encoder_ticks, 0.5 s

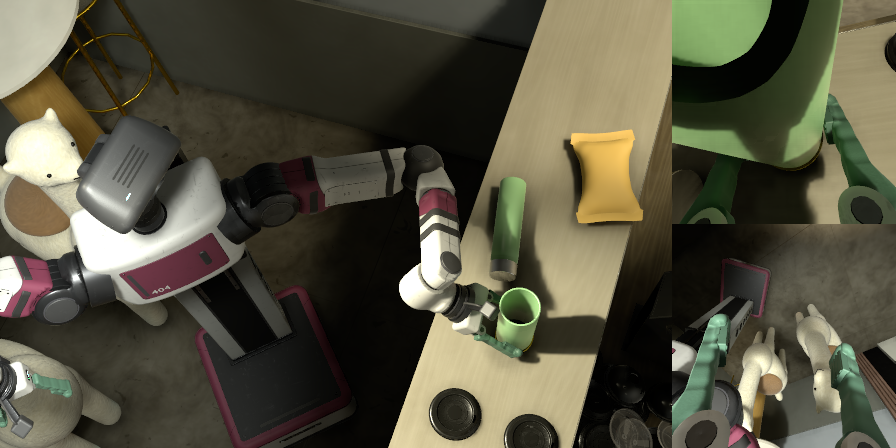R joints 16 140 109 -37 90 -163, 271 -287 236, 0 0 -100, 0 -100 0, 100. L joints 10 78 110 -150 84 -110, 456 521 36, 54 63 -56, 77 -64 1, 66. Torso joints 872. Camera 821 211 1493, -44 6 -90, 40 91 -13
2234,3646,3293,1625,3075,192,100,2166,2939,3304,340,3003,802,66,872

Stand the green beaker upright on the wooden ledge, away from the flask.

2234,3647,3293,1625,3075,192,100,2167,2936,3305,337,3005,800,100,872
